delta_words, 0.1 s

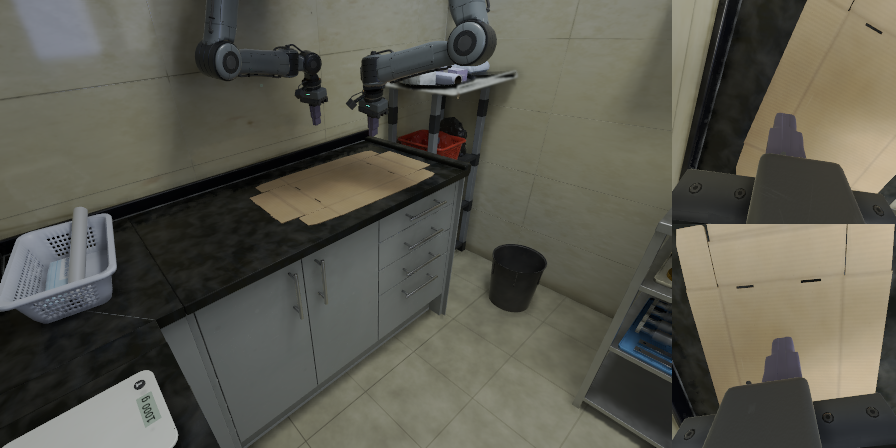R 113 368 1251, 3 98 22, 67 14 -73, 0. L -92 342 1343, 4 99 13, 79 5 -62, 0. Base. Camera 1338, -3 51 86, 100 6 0

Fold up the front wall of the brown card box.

R left 27 down 22 near 36 tipnear 5 cw 2 tipleft 1 open 1 L left 31 down 35 near 1 tipnear 3 cw 6 tipleft 1 B500500500
